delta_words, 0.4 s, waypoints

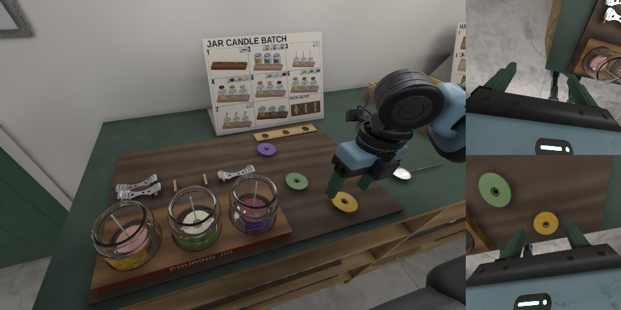R 251 341 266, 0 100 0, 96 0 27, 72. L -366 214 96, -1 100 0, 96 1 27, 98. Base. Head -16 42. Camera 406, 0 68 74, 100 0 0

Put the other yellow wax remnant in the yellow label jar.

R right 8 down 35 near 7 tipaway 0 L right 0 B500500500 E501500
